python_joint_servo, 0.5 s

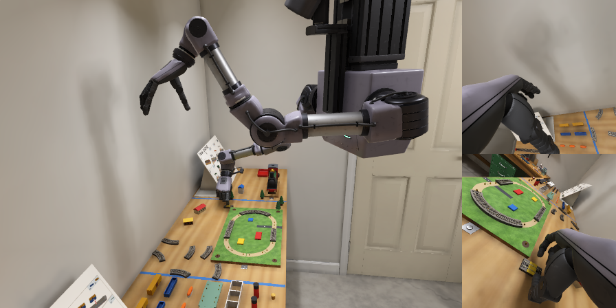R joints 5 46 61 87 -76 -96, 361 -541 888, 0 1 -100, 44 90 1, 20, tips 15 22 108, 23 71 110, 5 44 74, -11 40 66, -27 37 59. L joints 80 -22 71 162 115 -172, 623 -33 1485, 0 0 -100, -100 0 0, 96, tips 15 12 123, 26 -105 124, 5 -106 125, -16 -106 122, -40 -102 103. Torso joints 790. Base. Camera 628 838 1606, -20 -93 -30, -97 23 -5
right.servo_j([0.090, 0.811, 1.059, 1.523, -1.323, -1.673])
right.gripper.move(0.020)
right.move_thumb(0.015, 0.022, 0.108)
right.move_index(0.023, 0.071, 0.110)
right.move_middle(0.005, 0.044, 0.074)
right.move_ring(-0.011, 0.040, 0.066)
right.move_little(-0.027, 0.037, 0.059)
left.servo_j([1.397, -0.388, 1.242, 2.831, 2.010, -3.006])
left.gripper.move(0.096)
left.move_thumb(0.015, 0.012, 0.123)
left.move_index(0.026, -0.105, 0.124)
left.move_middle(0.005, -0.106, 0.125)
left.move_ring(-0.016, -0.106, 0.122)
left.move_little(-0.040, -0.102, 0.103)
torso.move(0.790)
base.move(0.000, 0.000, 0.000)

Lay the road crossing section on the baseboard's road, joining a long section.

right.servo_j([0.195, 0.737, 0.869, 1.450, -1.332, -1.791])
right.move_middle(0.005, 0.043, 0.074)
right.move_ring(-0.012, 0.040, 0.065)
right.move_little(-0.027, 0.038, 0.059)
